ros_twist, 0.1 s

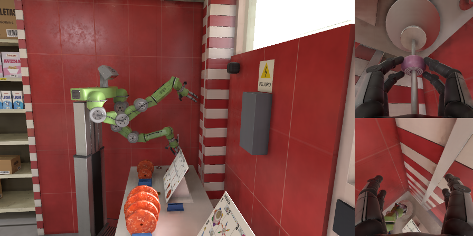R 655 273 693, 35 76 -55, 91 -41 0, 126, tips 18 -74 147, 18 74 147, -18 74 147, -18 -74 147. L 552 351 178, 29 34 -89, -73 69 3, 39, tips 18 27 146, 18 -28 146, -18 -29 146, -18 28 146. Base. Camera 919 -1637 864, -18 97 -17, 98 19 1

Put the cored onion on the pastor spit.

right_twist: {linear: {x: 0.000, y: 0.000, z: 0.000}, angular: {x: 0.00, y: 0.00, z: 0.00}}
right_gripper: {position: 0.126}
right_thumb: {thumb_x: 0.000, thumb_y: 0.000, thumb_z: 0.000}
right_index: {index_x: 0.000, index_y: 0.000, index_z: 0.000}
right_middle: {middle_x: 0.000, middle_y: 0.000, middle_z: 0.000}
right_ring: {ring_x: 0.000, ring_y: 0.000, ring_z: 0.000}
left_twist: {linear: {x: 0.001, y: -0.006, z: -0.184}, angular: {x: 0.00, y: 0.00, z: 0.00}}
left_gripper: {position: 0.024}
left_thumb: {thumb_x: 0.000, thumb_y: 0.000, thumb_z: 0.000}
left_index: {index_x: 0.000, index_y: 0.000, index_z: 0.000}
left_middle: {middle_x: 0.000, middle_y: 0.000, middle_z: 0.000}
left_ring: {ring_x: 0.000, ring_y: 0.000, ring_z: 0.000}
cmd_vel: {linear: {x: 0.000, y: 0.000}, angular: {z: 0.00}}
